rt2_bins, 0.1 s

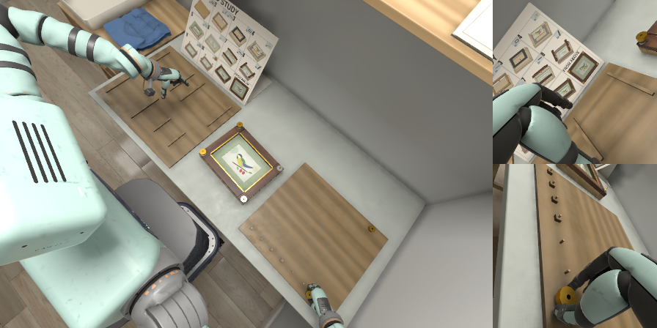R 276 -527 21, 0 0 -100, 71 70 0, 11, tips 13 22 105, 13 54 106, 6 37 62. L 449 287 160, 0 0 -100, -98 18 0, 60, tips 13 10 103, 13 -89 104, 5 -36 62. Base. Camera 183 -228 871, 31 18 -93, 68 -73 8

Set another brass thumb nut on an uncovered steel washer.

0 128 128 134 128 128 128 255 128 128 128 128 128 128 128 128 128 128 128 128 128 128 128 64 128 128 128 128 128 128 128 128 128 128 128 128
